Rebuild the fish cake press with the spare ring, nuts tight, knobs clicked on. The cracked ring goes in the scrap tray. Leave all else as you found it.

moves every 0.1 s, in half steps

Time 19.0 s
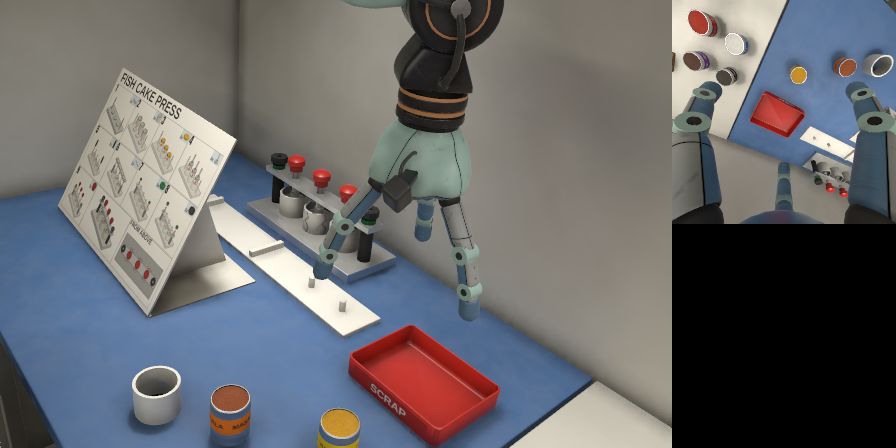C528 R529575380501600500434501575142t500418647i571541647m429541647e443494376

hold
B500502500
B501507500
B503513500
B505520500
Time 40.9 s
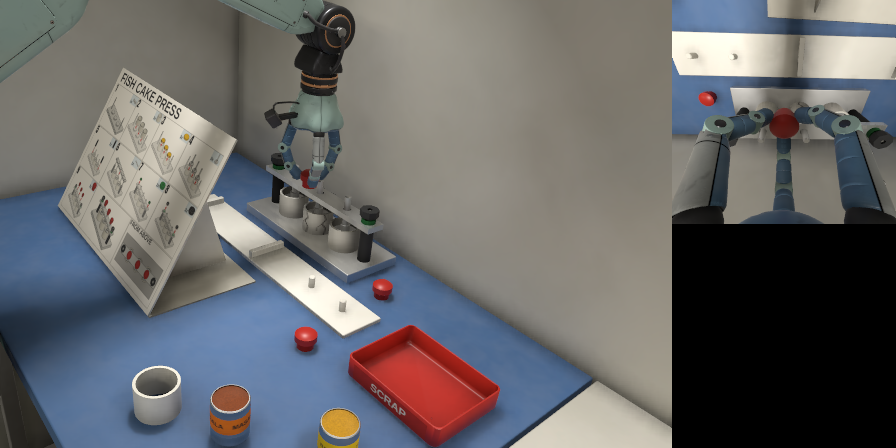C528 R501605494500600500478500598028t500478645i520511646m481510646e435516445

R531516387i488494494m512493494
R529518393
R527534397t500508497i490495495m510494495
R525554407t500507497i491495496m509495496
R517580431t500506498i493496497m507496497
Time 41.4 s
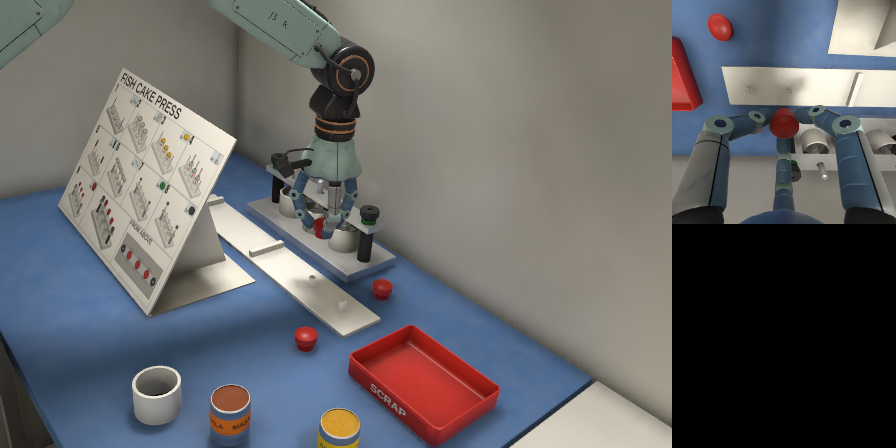C528 R509614464500600500478500598029t500478646i520511645m481511646e439512432

R510596459t500507498i492495497m509495496
R505594483t500508497i490494496m510494495
R502582494t500509496i489494495m512493494
R500552500501500498500i488494495
R497530501m511493495
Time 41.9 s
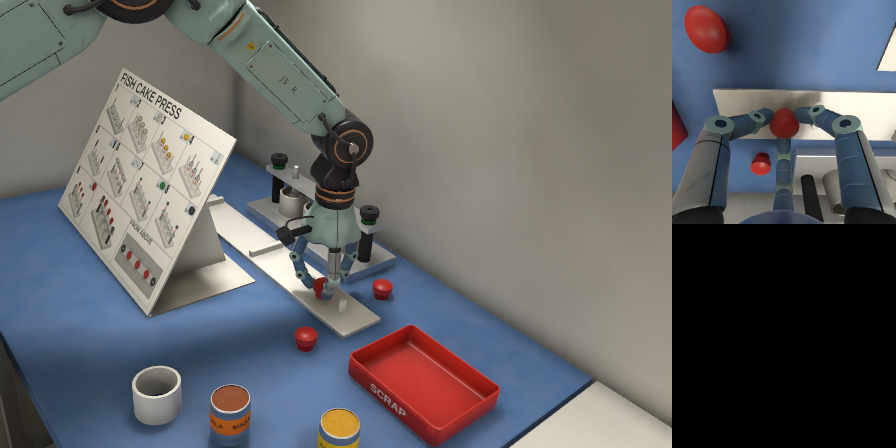C528 R511636459500600500478500598029t500478646i521511646m481511646e446521433

R500514500t500507497i490495496m509494496
R500502500t500505498i493496497m507495497
R500502500t500506498i491495497m508495497
Rt500508497i490494495m510494495
Rt500506498i492496497m508495497
R500500500t500502499i497498499m503498499
Rt500499500i501501500m499501500
R500500500t500497500i503502500m497502500
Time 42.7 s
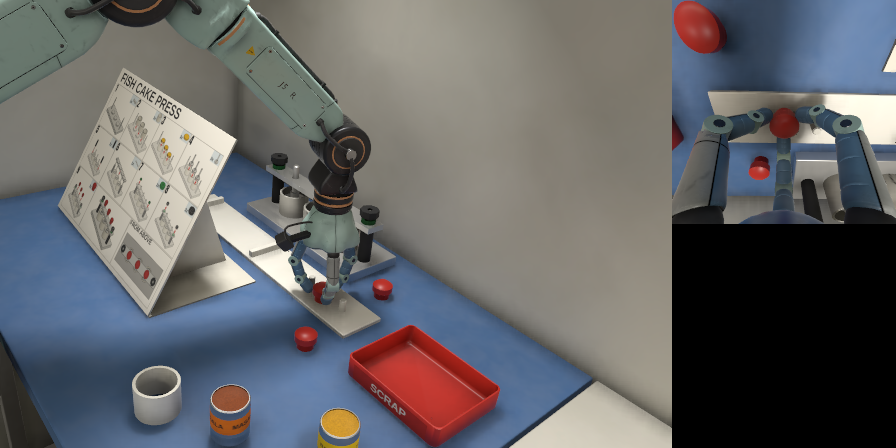C528 R511638459500600500478500598032t500476646i522512646m480511646e447522433

R500498500t500495500i504503500m496503500
R500494500t500485500i512508500m487508500
R500484500t500488501i510506501
R500464500m491505501
R500440500m497502500
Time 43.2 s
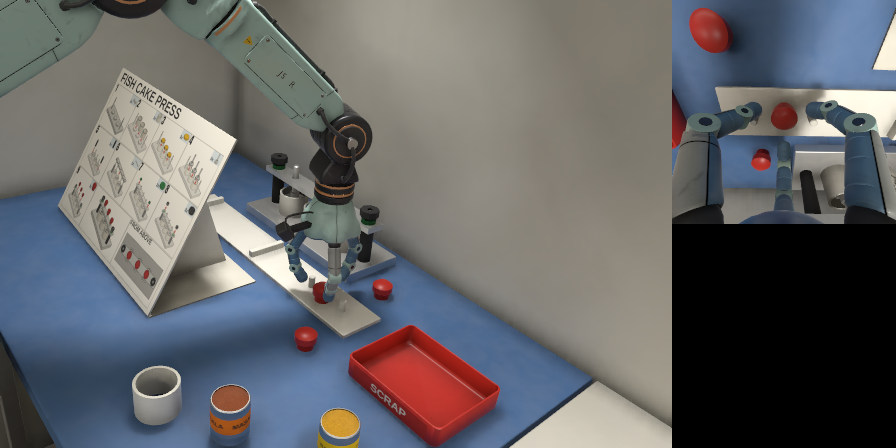C528 R511632459500600500478500598058t500463647i532518646m468519647e445520432

R500414500t500499500
R500394500
R499386502
R497390507500504500500
R491398529500516500500
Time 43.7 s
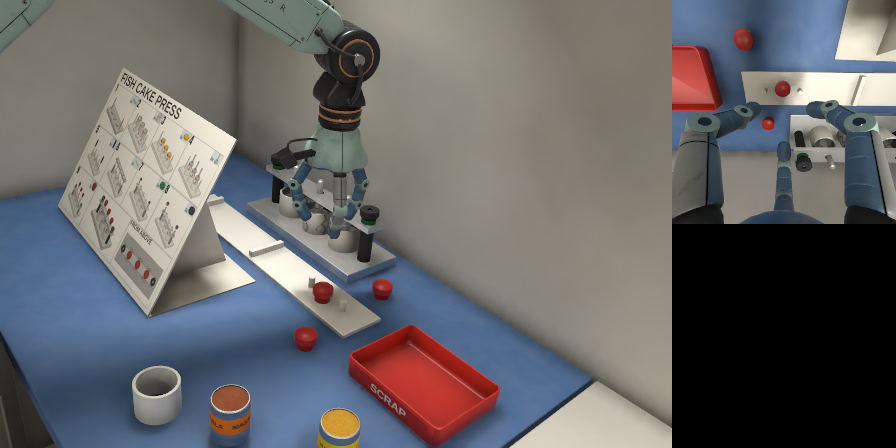C528 R510603460501600500481500598059t500462646i533518647m468519646e436507429

R483416553499530502500
R474450580499546502500
R466484600499556502500
R462506608499560502500
R464512609500562500500
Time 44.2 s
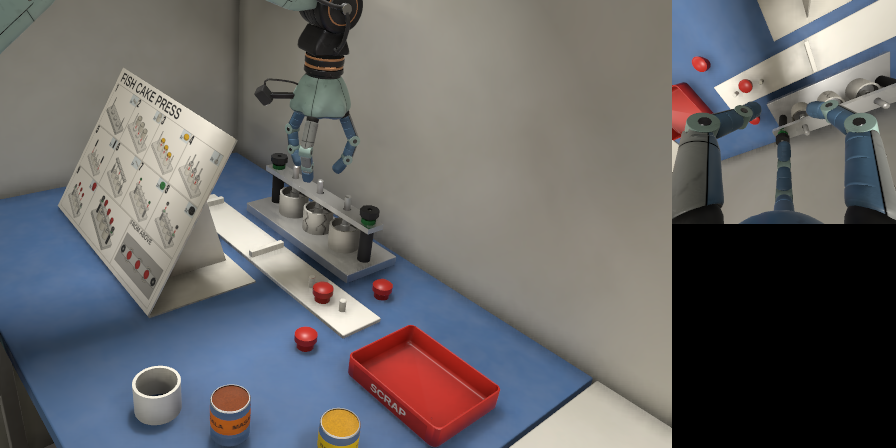C528 R502594482500600500524500597059t500462646i533518647m468519646e432508437

R463514606500562500500
R462516610500564500500
R462516608501562498500
R462516608501562498500
R462516608502564501500
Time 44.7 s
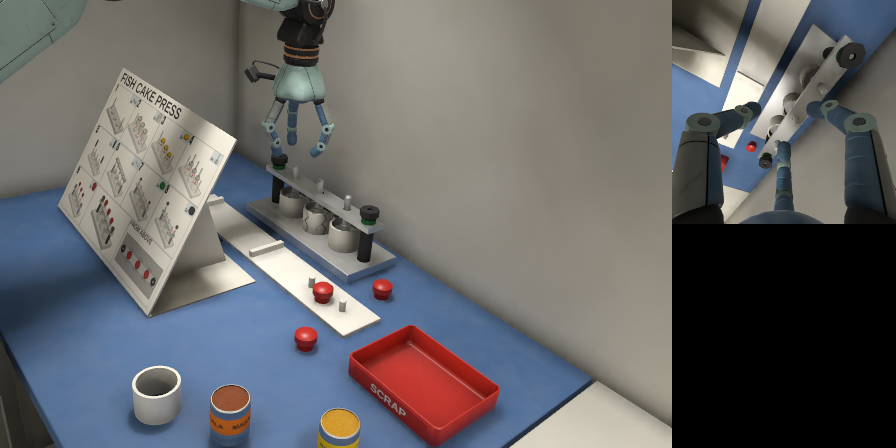C528 R491598515500600499578500562059t500462646i533518647m468519646e431519453

R466516605502560501500
R466522605501560498500
R469530597501556498500
R477538566502538501500
R488540534502520501500
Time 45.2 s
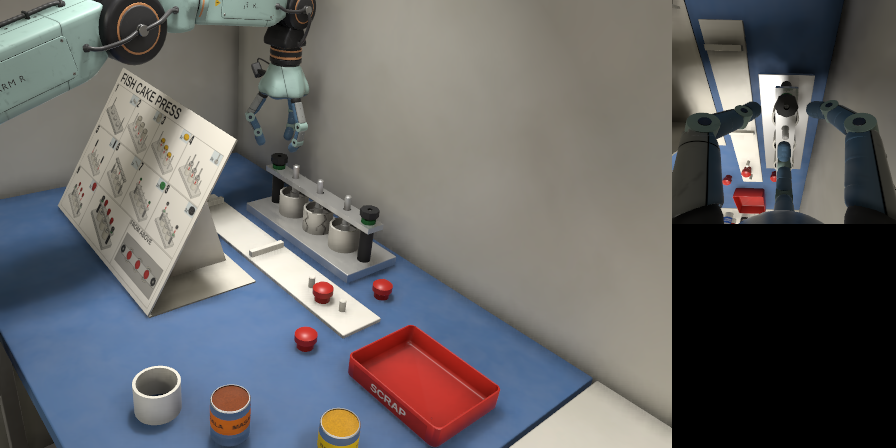C528 R483606539500600500598500520059t500462646i533518647m468519646e430543470

R497524512
R500508504501502498500
hold
R500500500500500500500
hold
hold
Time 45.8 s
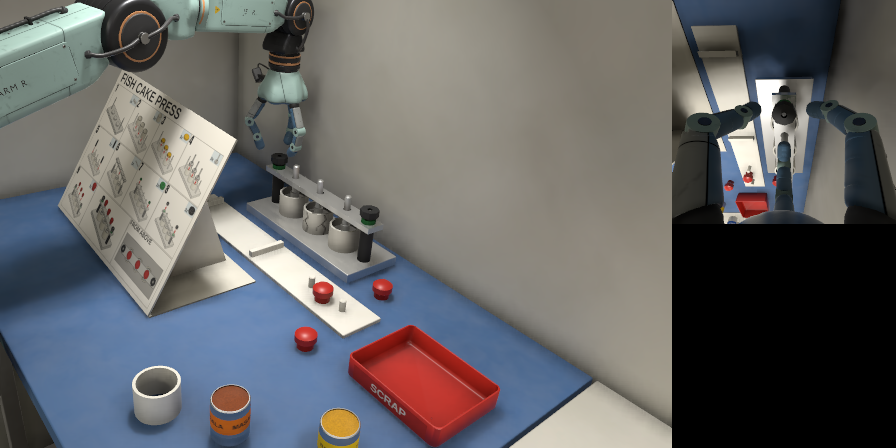C528 R483608540500600500598500518059t500462646i533518647m468519646e430545471

R503518499t500506500i495497500m505497500
R503534499t500512500i490494500m510494500
R503532499i489494500
R500520500t500512500i489494500m510494500
R500510500t500505500i495498500m505497500
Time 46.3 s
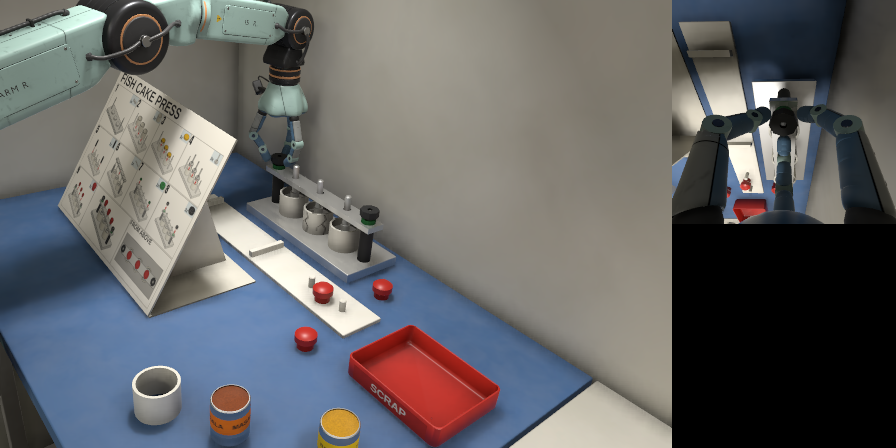C528 R483614540500600500598500518033t500476647i521512647m478513646e430546471

Rt500507498i492496497m508495497
Rt500513494i483491491m517490491
R500500500500492500500t500516492i480489488m519489489
R500500500502456501500i482489490
R500498500502416501500
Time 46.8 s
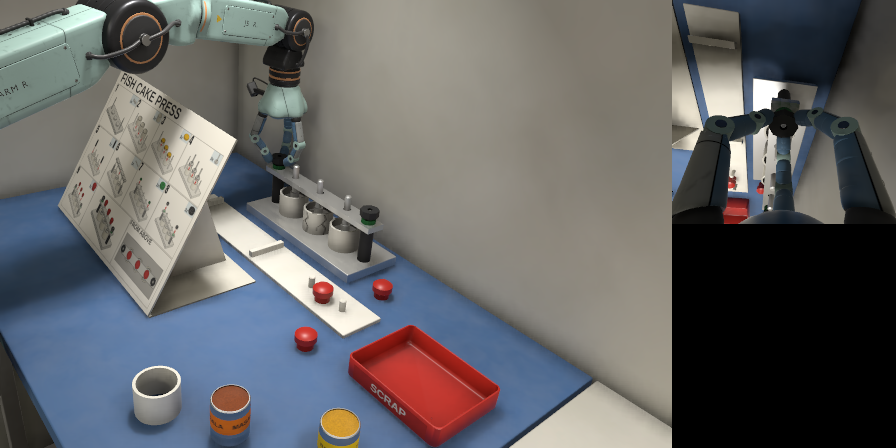C528 R483615540500600500592500540027t500479645i517512645m481510645e430546471

R500498500500396500500
R500498500500392500500t500516493i482487490m520489490
R501498498500394500500t500518491i480486487m522488487
R501498498500394500500t500520490i477484485m525486485
R500498500501394503500i476483484
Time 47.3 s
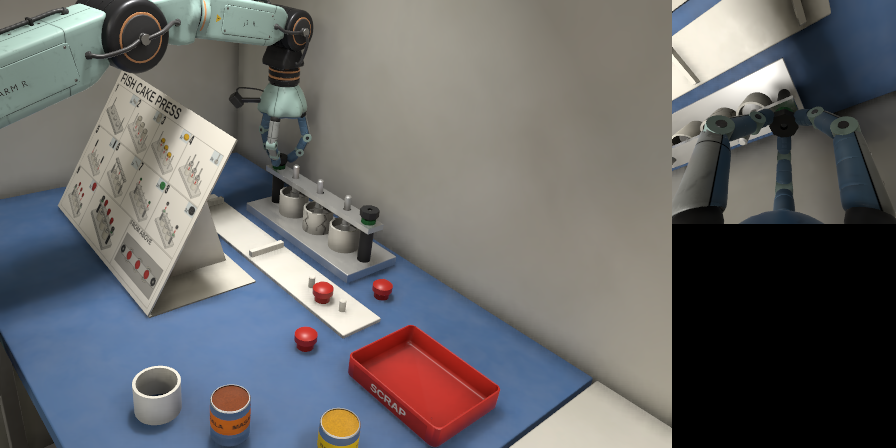C528 R483615540500600500513500599026t500479645i518511645m482511645e430546471

R501498498501392503500t500520490
R501498498500394500500m525486484
R501498498500392500500
R501498498500392500500
R501498498502392501500
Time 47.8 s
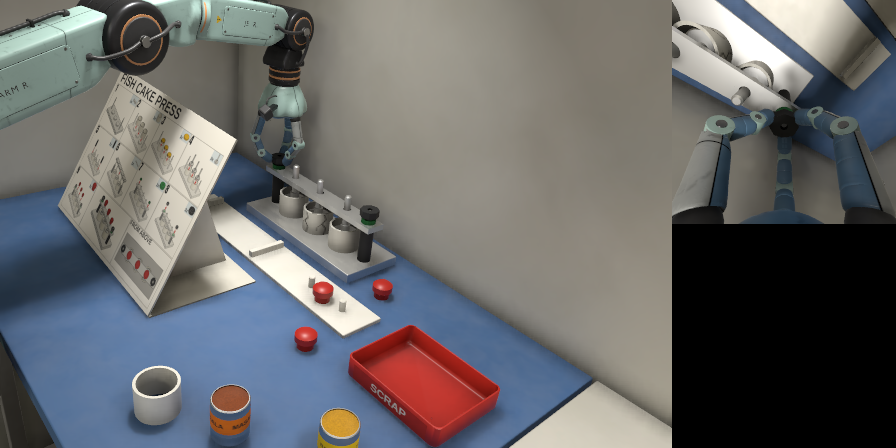C528 R483615540500600500422500563026t500479645i518511645m482511645e430547471

R501498498502394501500
R501498498500392500500
R503498499500392500500
R503498499500394500500
R503498499502394501500
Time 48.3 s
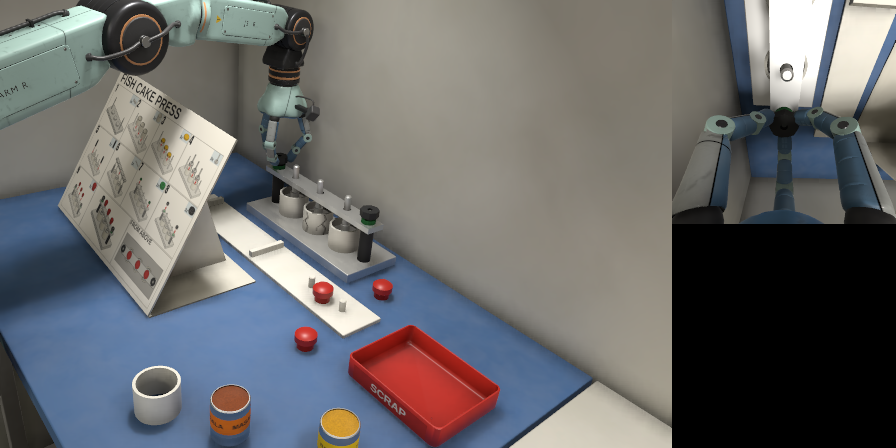C528 R483615540500600500403500476026t500479645i518511645m482511645e430547471

R503498499502400501500
R503498499500438500500
Ri477482484m524484484
R503498499500498500500
hold
R500500500500500500500
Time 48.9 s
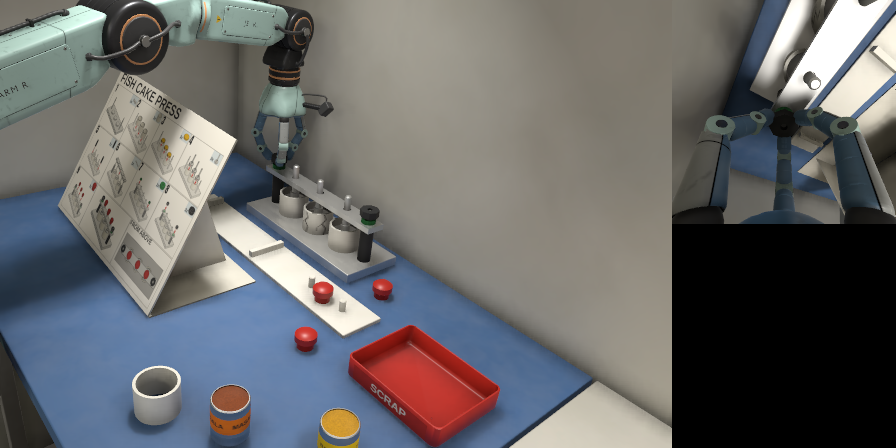C528 R483615540500600500425500434026t500479645i517511645m482511645e430546471

hold
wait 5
R500500500
Rt500519490i478484485m523486485
Rt500510496i489491494m512493494
R501498498500502500500t500499500i500500501m500500501
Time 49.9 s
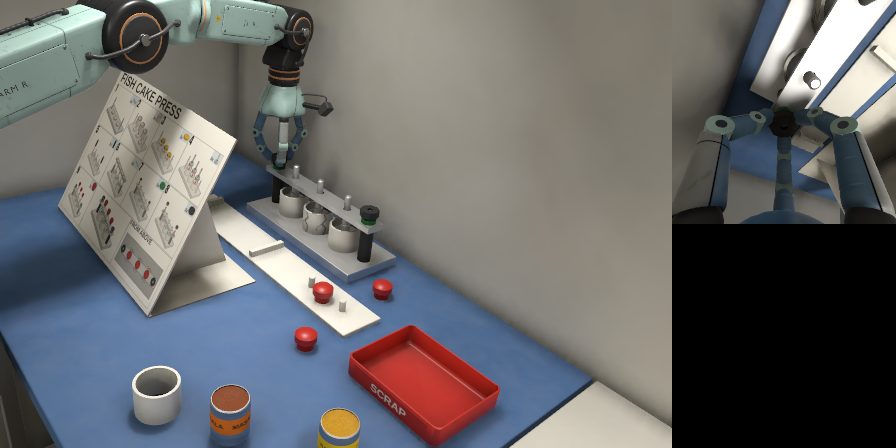C528 R483615540500600500425500434027t500479645i518511645m481511645e430546471

R501498498500508500500t500498500i502501500m498501500
R502500501500516500500t500496500i504502500m497502500
R502500501500544500500t500494500i507504500m494503500
R500500500500580500500t500493500i507504500m493503500
R498500499498602499500t500495501i505502501
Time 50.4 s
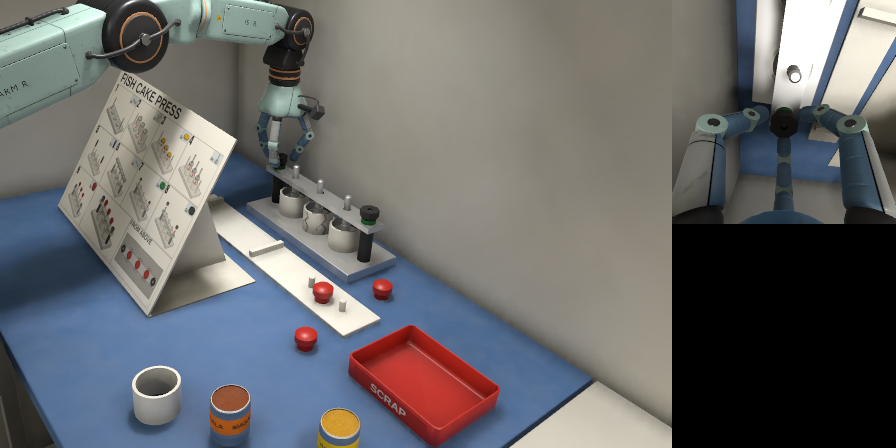C528 R483614540500600500404500474043t500471646i525515646m475514646e430546471

R500500500498610499500m498501501
R500500500500610500500
R500500500500610500500
R500500500498608499500
R500500500498610499500
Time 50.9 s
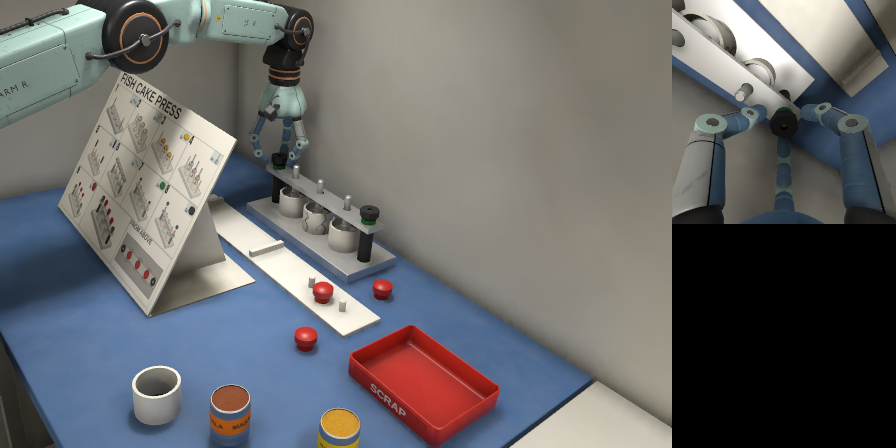C528 R483614540500600500429500571045t500469647i526515647m473515647e430546471

R500500500500610500500
R500500500500610500500
R500500500498610499500
R500500500498610499500
R500500500500610500500
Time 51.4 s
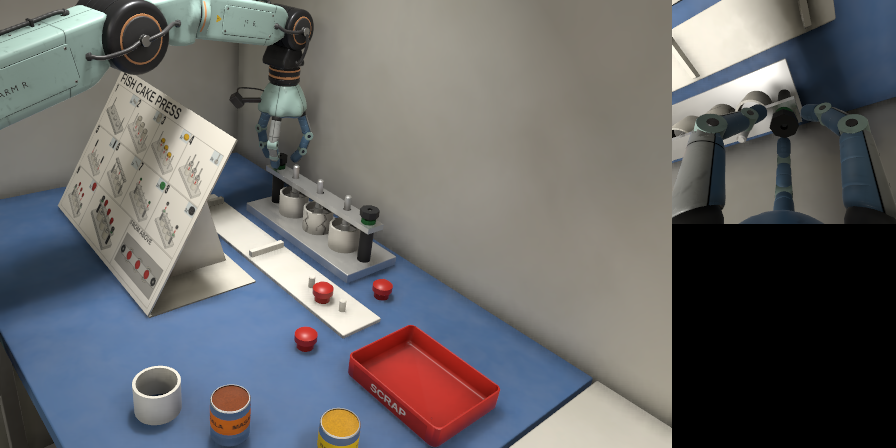C528 R483614540500600500517500599045t500469647i526515647m474515647e430546471

R500500500500608500500
R500500500500608500500
R500500500498610499500
R500500500498612499500
R500500500500612500500
